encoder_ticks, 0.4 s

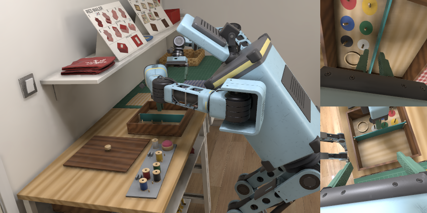R joints -14 125 48 93 145 -71 -72, 529 -278 212, -2 56 -83, 100 4 0, 110. L joints 128 -10 -92 56 -85 90 -109, 559 -102 99, 0 -1 -100, 9 -100 1, 25. Torso joints 307. Base. Camera -145 1347 749, 41 -84 -37, -91 -39 -11
1885,3469,2593,3103,3695,1244,1230,110,3501,1939,1004,2684,1078,3069,805,25,307,0,0,2048

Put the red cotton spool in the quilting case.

1885,3468,2593,3103,3695,1244,1230,110,3512,2125,1012,2952,1082,3071,927,36,307,0,0,2048
